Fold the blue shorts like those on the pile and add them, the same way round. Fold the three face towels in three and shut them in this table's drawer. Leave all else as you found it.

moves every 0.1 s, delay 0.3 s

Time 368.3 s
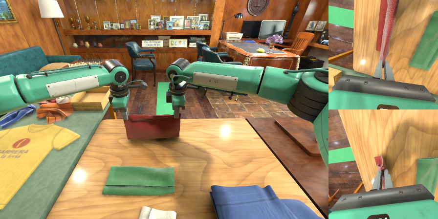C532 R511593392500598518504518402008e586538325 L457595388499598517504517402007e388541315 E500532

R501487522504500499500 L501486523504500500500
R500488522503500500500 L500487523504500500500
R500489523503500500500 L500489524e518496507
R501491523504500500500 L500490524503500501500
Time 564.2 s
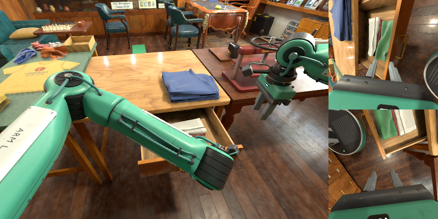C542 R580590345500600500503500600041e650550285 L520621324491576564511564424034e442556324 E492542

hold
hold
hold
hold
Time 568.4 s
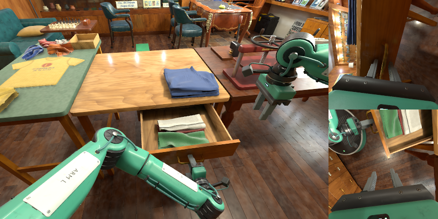C542 R580590344500600500503500600041e650550284 L527657337487534593504594466019e455598314 E492542

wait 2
L499499501
L499499502
L499499505
L498499509
L497499514
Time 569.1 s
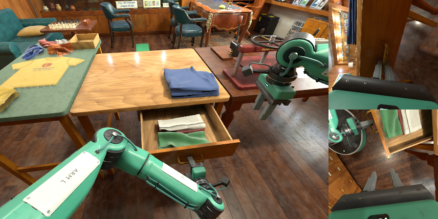C542 R580590344500600500503500600041e650550284 L527657337487534593505594466010e455598314 E492542

L497499517
L496499520
L496499524
L495499527
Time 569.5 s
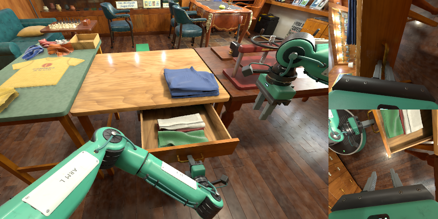C542 R580590345500600500503500600041e650550285 L527657341487534593505594466010e454598315 E492542

L495499529
L495499530
L495499531
L495499531
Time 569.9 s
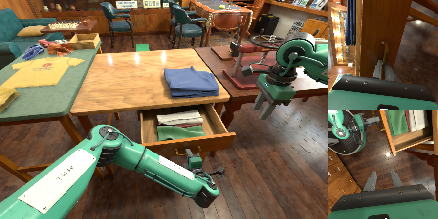C542 R580590345500600500503500600041e650550285 L526658350487534593505594466010e451596316 E492542

L495499531
L495499531
L495499530
L495499530
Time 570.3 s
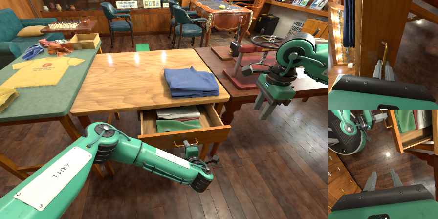C542 R580590345500600500503500600041e650550285 L524658362487534593505594466010e449595317 E492542

L495499530
L495499530
L495499530
L495499530
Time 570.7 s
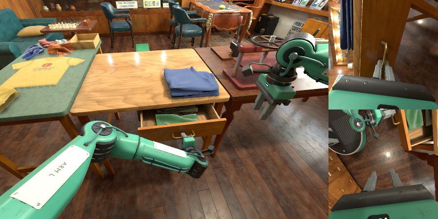C542 R580590345500600500503500600041e650550285 L522658375487534593505594466010e448594317 E492542

L496499528
L496499526
L496499524
L497499522
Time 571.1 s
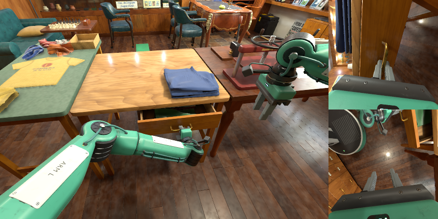C542 R580590344500600500503500600041e650550284 L520658387487534593505594466010e448594317 E492542

L497499519
L498499517
L498499515
L498499513
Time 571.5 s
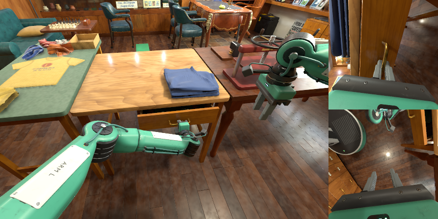C542 R580590344500600500503500600041e650550284 L519658396487534593505594466010e450594317 E492542

L498499511
L499499509
L499499505
hold
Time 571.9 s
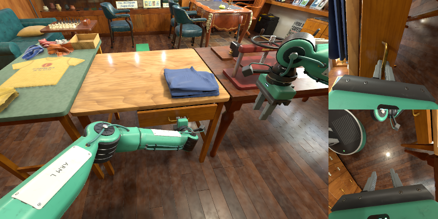C542 R580590344500600500503500600041e650550284 L518658402487534593505594466010e451594316 E492542

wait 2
L500499502
L499499504
L499499506
L499499507
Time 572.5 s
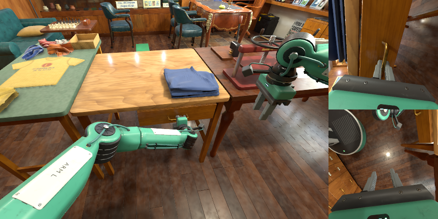C542 R580590344500600500503500600041e650550284 L518658403487534593505594466010e451594316 E492542

L499499506
L499499506
L499499506
L499499507
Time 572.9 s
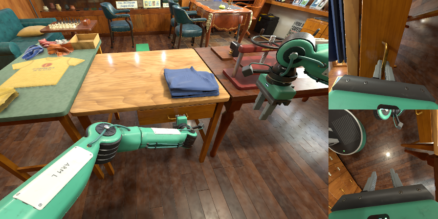C542 R580590344500600500503500600041e650550284 L518658405487534593505594466010e452595316 E492542

L499499506
L499499505
L499499505
L499499505
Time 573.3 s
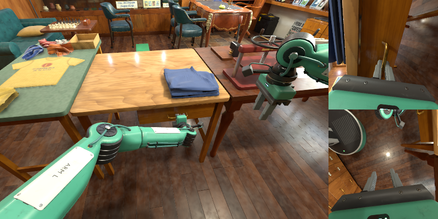C542 R580590344500600500503500600041e650550284 L517658407487534593505594466010e453595316 E492542

L499499505
L499499505
hold
L500499504
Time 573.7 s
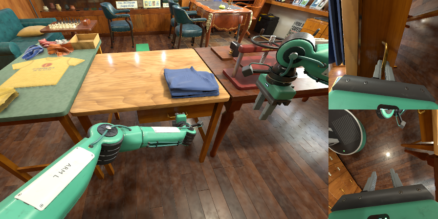C542 R580590344500600500503500600041e650550284 L517658408487534593505594466010e453595316 E492542

hold
L499499506
hold
L500499500500500500500
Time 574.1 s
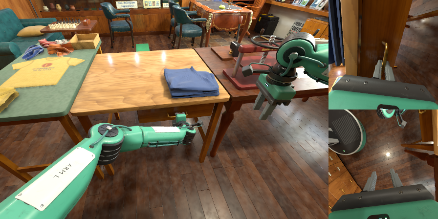C542 R580590345500600500503500600041e650550285 L517658409487534593505594466010e454595316 E492542

hold
hold
hold
hold
hold
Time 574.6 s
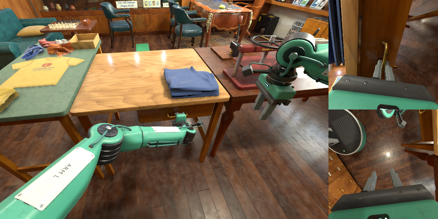C542 R580591344500600500503500600041e650550284 L517658408487534593506594466010e453595316 E492542

L499499499500500500500
hold
hold
hold
L500499499500500500524
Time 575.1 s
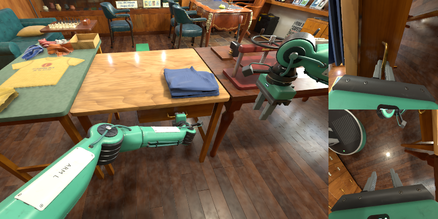C542 R580590344500600500503500600041e650550284 L517658408487534593506594466010e453595315 E492542

hold
hold
hold
hold
hold
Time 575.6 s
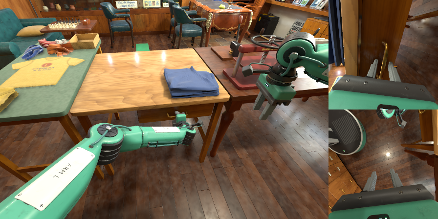C542 R580590344500600500503500600041e650550284 L517658408487534593506594466034e453595315 E492542

L500496493500501501500
L501494486500501501503
L502491478
L503488472500500500509
L501488469498500500500e488492505
L499489468496499499508e488490505
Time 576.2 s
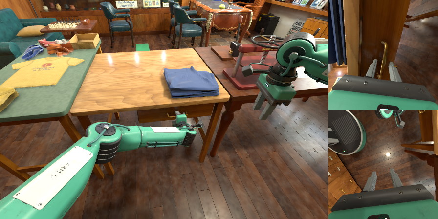C542 R580590344500600500503500600041e650550284 L518657404488534593504594466037e450594316 E492542

L497489468495499499500
L496489468495500500506
L494488470496500500500
L493487470495500500506
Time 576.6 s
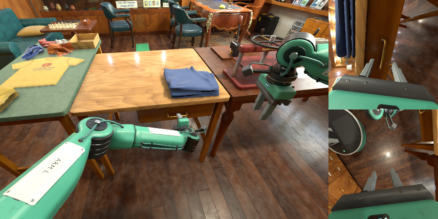C542 R580590344500600500503500600041e650550284 L518651390488539591505592461054e443590319 E492542

L492486470494500499500
L490486470493499499504e485489503
L488485472492499499500e483490502
L487484473492500499505e481492501
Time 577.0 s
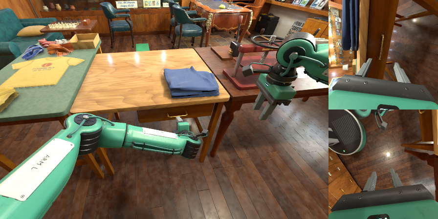C542 R580590344500600500503500600041e650550284 L516647378488545589505589456066e435587320 E492542

L486485474493500499500e481492501
L485484474493499499503e483490501
L485484475493499499500e482491500
L485484476494500499500e483493499
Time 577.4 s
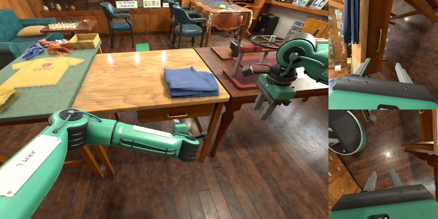C542 R580591344500600500503500600041e650550284 L511641366489555583506584446075e427583320 E492542

L487487480495500500500
L490490486496500500500
L495494492
L498497497500499500503
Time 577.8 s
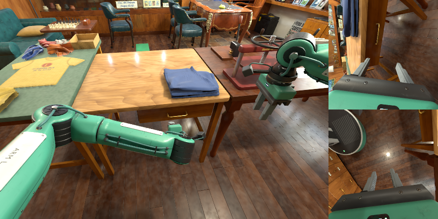C542 R580590344500600500503500600041e650550284 L505634356490562578508578438078e420579320 E492542

hold
hold
hold
hold
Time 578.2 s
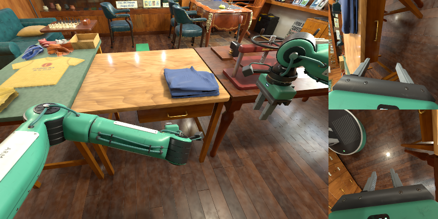C542 R580590344500600500503500600041e650550284 L503632354489564576508577437081e419579320 E492542

hold
hold
hold
hold
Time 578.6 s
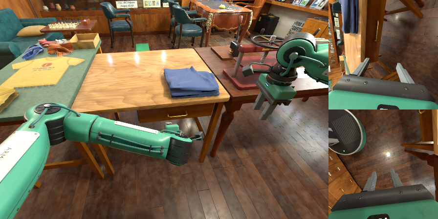C542 R580590344500600500503500600041e650550284 L503632354489564576508577437081e419579320 E492542

hold
hold
hold
hold
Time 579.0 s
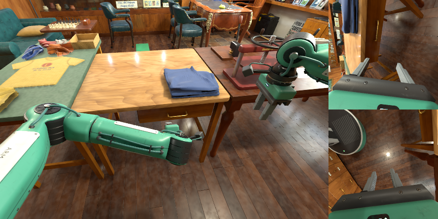C542 R580590344500600500503500600041e650550284 L503632354489564576508577437081e419579320 E492542

done
